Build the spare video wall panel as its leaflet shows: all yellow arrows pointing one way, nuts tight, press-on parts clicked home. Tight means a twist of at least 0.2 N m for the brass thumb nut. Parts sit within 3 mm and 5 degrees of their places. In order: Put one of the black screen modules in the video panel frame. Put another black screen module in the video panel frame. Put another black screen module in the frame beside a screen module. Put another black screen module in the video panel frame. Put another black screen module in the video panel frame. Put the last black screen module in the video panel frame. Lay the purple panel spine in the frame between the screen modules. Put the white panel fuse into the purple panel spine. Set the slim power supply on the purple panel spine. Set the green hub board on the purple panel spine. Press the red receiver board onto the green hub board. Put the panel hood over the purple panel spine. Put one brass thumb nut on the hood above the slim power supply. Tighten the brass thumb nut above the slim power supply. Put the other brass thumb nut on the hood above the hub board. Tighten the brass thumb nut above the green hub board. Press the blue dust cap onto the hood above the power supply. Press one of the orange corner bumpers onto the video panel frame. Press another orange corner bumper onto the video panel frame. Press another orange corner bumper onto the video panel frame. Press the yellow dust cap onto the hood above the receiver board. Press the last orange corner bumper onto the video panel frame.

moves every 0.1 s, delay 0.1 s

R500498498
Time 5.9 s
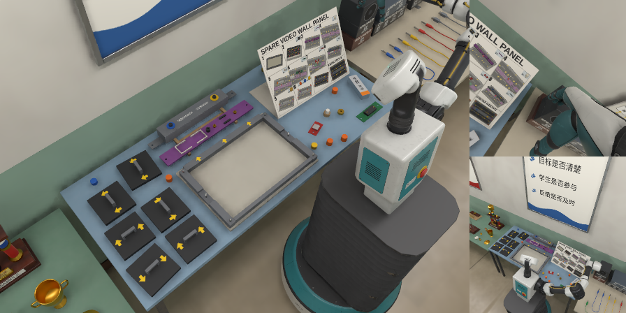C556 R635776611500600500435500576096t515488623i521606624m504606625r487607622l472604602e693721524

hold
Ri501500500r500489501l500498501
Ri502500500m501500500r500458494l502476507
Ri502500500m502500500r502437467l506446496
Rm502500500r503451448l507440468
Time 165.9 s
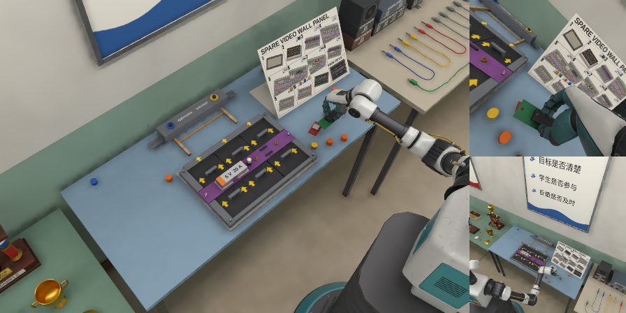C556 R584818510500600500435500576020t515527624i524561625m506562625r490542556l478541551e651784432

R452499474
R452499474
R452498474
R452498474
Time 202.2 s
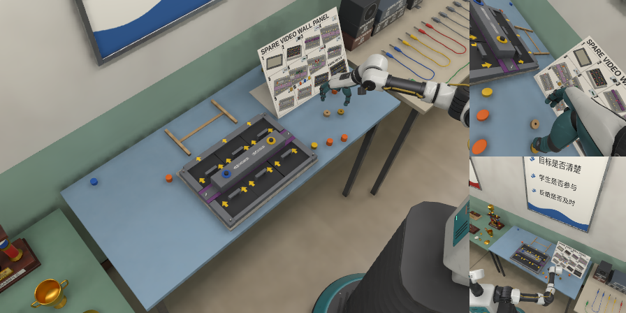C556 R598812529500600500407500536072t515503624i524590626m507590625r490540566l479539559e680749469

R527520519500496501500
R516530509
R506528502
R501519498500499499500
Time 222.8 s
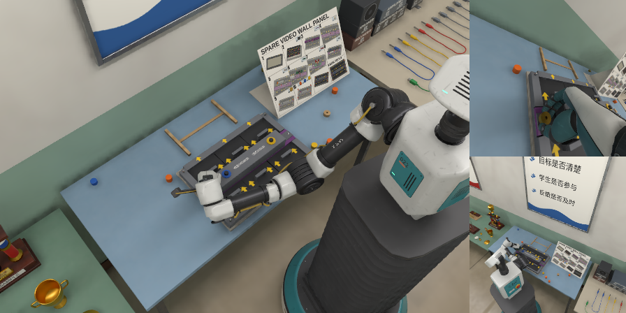C556 R471829433501600500476500597019t514529624i524564625m506562625r490543556l478542551e555790427

R501498500500442500500t500496500i500504500m500504500
R501498500500441500500t500495500i499506500m500506500r500499502l500499501
R501498500500441501500t501495499i499503500m501506500r500498506l501498505
R501498499500441501500t501498500m501503501r500499504l500499504
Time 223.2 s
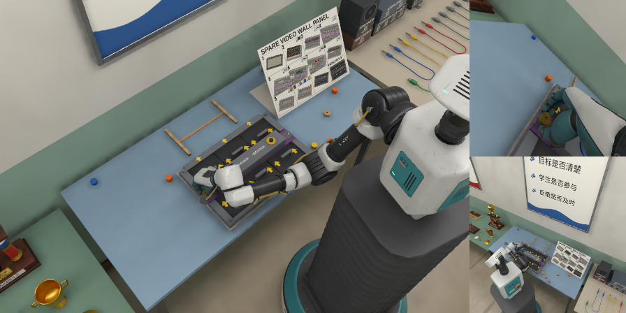C556 R471829434501600500412501547030t514524624i524570625m506569625r490542558l478540552e568797443

R501498499499443500500r500498506l501499506
R501497499499444500500t500501500r500499505
R501498499499447500500t500501500r500498503l501499504
R501498500499449500500r500500502l500500502
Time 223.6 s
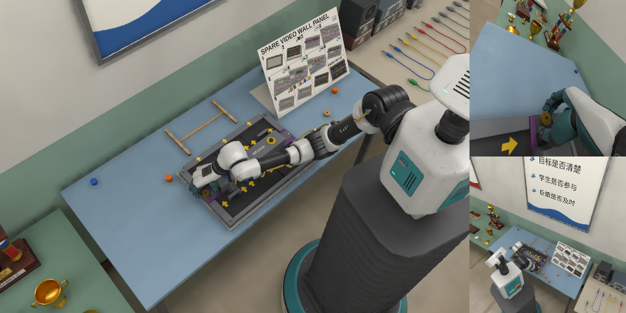C556 R471829433501600501405501469030t515524624i524569625m507570626r490540565l479539559e569792465

R501498500499451500500
R500497500499452500500
R500498500499452500500
R500498500499452500500
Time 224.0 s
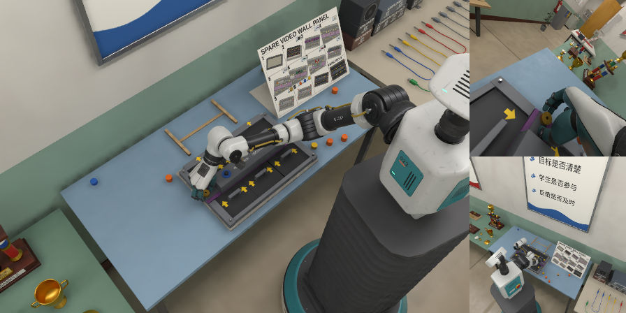C556 R471829434500600501448501415030t515524624i524569625m507570626r490540566l479539560e559783473

R500497499499452500500
R500497499499451499500
R500498499500452499500
R501497498500456499500
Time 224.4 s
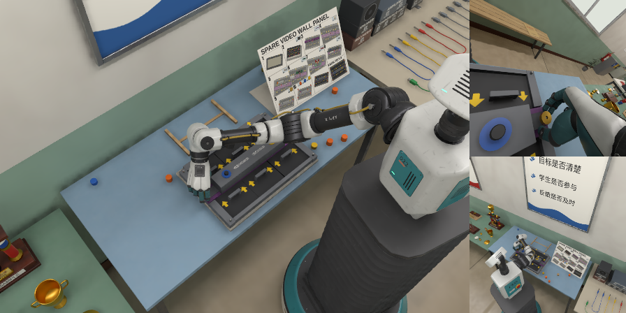C556 R471829434500600500515501401030t515524624i524569625m507570626r490540566l479539560e543777460

R502496498500471499500
hold
R503498500500498500500
hold
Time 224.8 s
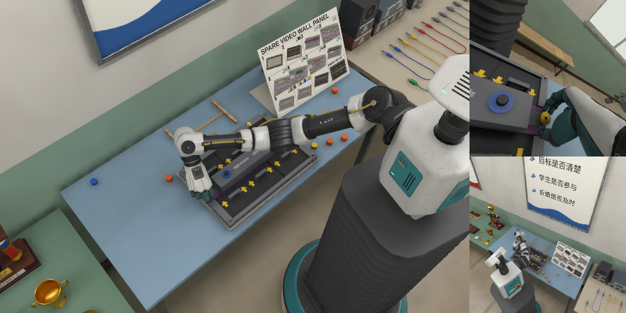C556 R471829433500600500540500408030t515524624i524569625m507570626r490540566l479539560e536772453

R502498500
Rt500504500i500496500m500494500
hold
R502498499500503500500t500504500i500496500m500494500
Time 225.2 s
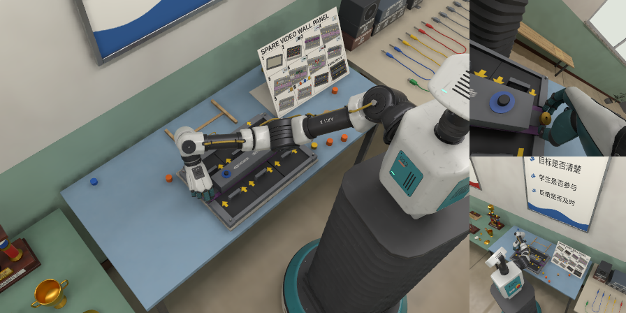C556 R471829433500600500540500408024t515527624i524566625m507565626r490540566l479539560e536772453

R502498500500506500500t500504500i500496500m500495500
R502498501500517500500t500499500i500496500
R501498500501533500500t500501500i500501500m500498499
R502498501500544500500t502512497i499496499m499494497r500500499l500500499
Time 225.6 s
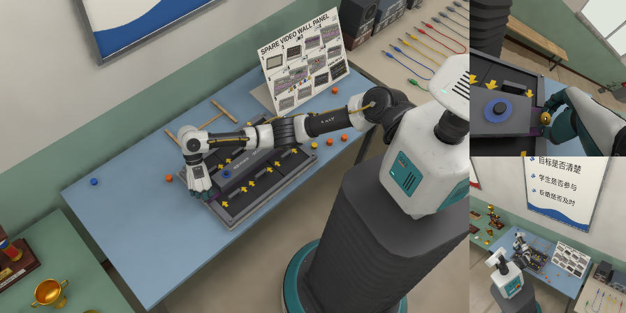C556 R471829433500600501515501401022t514527625i524564626m507563626r490540566l479539560e543777460

R502498501500548500500t503522493i499492497m499489495r500500497l501500497
R502498500500549501500t504527490i498487495m499486493
R502498499500548501500m499485493r500500497l501501497
R502498498499548501500i498486496m499485493r500500497
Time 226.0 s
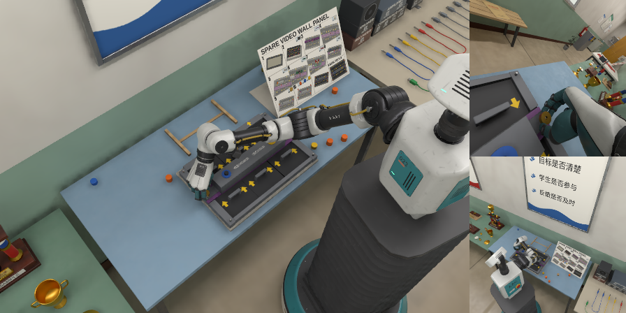C556 R471829434501600501448501414017t514531624i524564625m506563625r490540563l479540556e559783473

R502498498500549501500l500500498
R502498498500550501500r500500497l500500498
R501498499500551501500
R501498499500554500500m500486494r500501497l500501498
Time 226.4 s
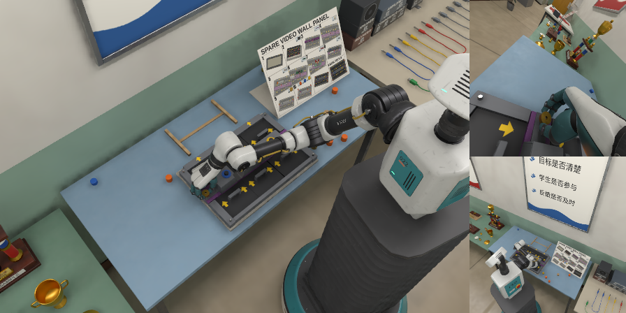C556 R471829434501600499405500470017t514531624i524563625m506562625r490540559l479540554e569792466

R501498499501556500500
R501498499501558500500
R501498498502559500500t503524491i498487495r499501499l500501498
R500498499502560500500
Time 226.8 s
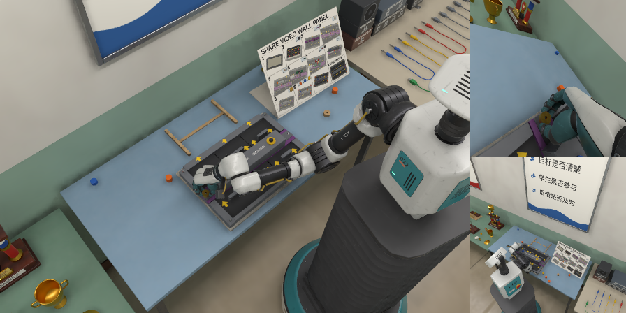C556 R471829434500600499413501550017t515530624i524563625m506562625r490541557l478541552e569797443

R500498499501560500500t503523492m499487495r500501499
R500498499501561500500
R500498499501559499500
R501497499501542499500i498489496r500501499
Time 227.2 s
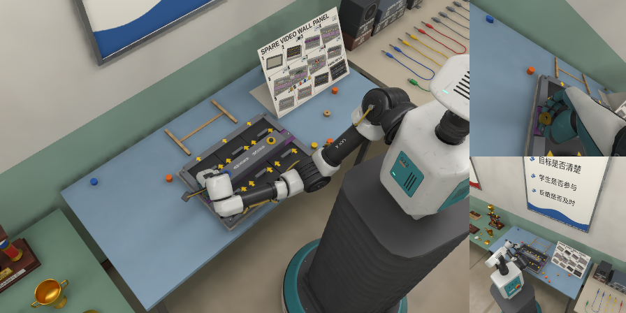C556 R471829433500600499481501598017t514529624i524562625m505561625r490542556l478542551e554789426

R501497499501520500500
R501497500501505500500i498489497m500488495
hold
Rm500489495
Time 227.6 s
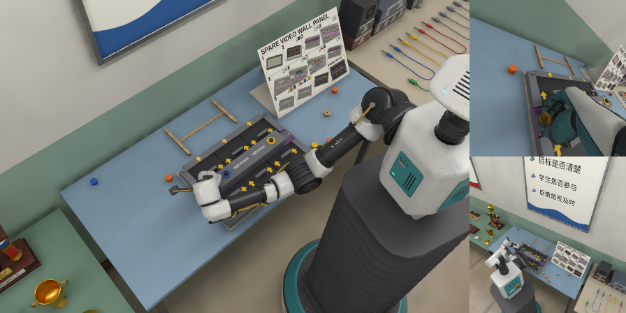C556 R471829433500600500498500600017t514529624i524562625m506561626r490543556l478542551e551786424

R501498500500498500500t502516496i498493498m500492497
R501498500500494500500t500504499i500498499m500498499
R501498500500484500500t500499500i500501500m500501500
R501498499500465500500t500497500i501504500m500504500
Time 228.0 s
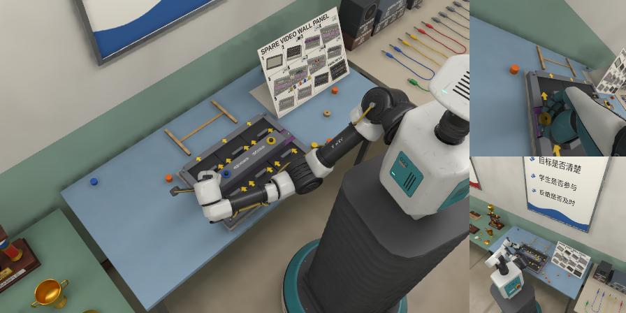C556 R471829434500600500487500599020t515528624i524564625m506562626r490543556l478542551e553788425

R501498499500449500500t500495500i500506500m500508500r500500501l500500501
R502498500500442500500i500506500m500508499r500498504l500499504
R502498500500441500500t500498500i499502500m500504499r500499504l500499503
R501499500499441501500r500498506l501498505
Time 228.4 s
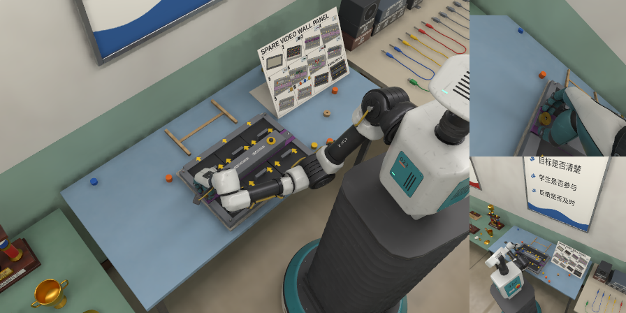C556 R471829434501600501421501561032t515523624i524570625m506570625r490541559l478541554e567797439

R500499499499442501500t500501500l500499503
R501498499499443500500r500500503l500500503
R501498499499445500500r500500502l500500502
R501498499499448500500r500500502
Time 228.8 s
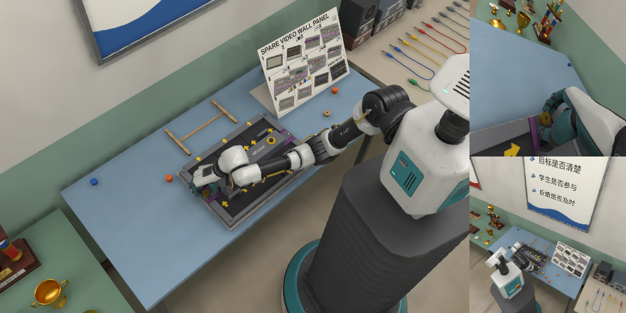C556 R471829434500600501401501483030t515524624i523569625m506570625r490541564l478540558e570794461

R501499499499450500500r500500502
R501499499499452499500l501500501
R500498500499452499500
R500498500499452499500
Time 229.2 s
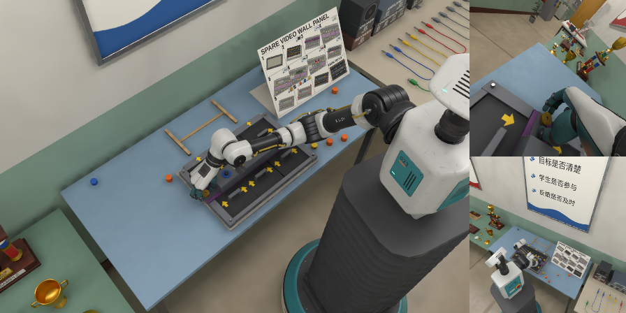C556 R471829433500600502437501423030t515524624i523569625m506570625r490541566l479540559e562785473

R500498500499452499500
R501497500499452499500
R501497499499452499500
R501498499499451499500
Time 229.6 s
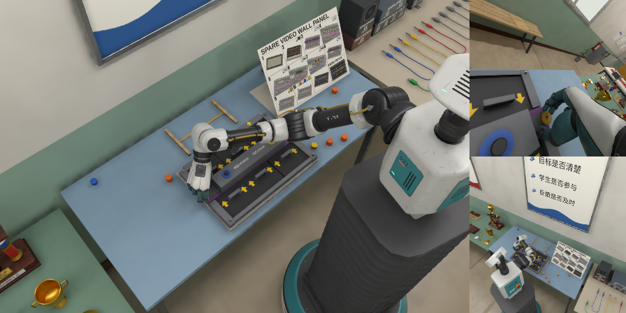C556 R471829434499600501502501400030t515524624i523569625m506570625r490541566l479540559e546779464

R502498498499458499500
R502496498500475499500
hold
R503497500
